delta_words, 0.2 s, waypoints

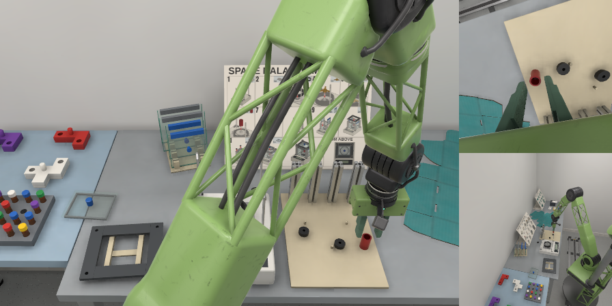R 313 761 617, 0 100 0, -100 0 1, 34. Base. Camera 814, -1 64 77, 100 1 0

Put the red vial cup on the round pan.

R down 31 tipaway 0 B500500500
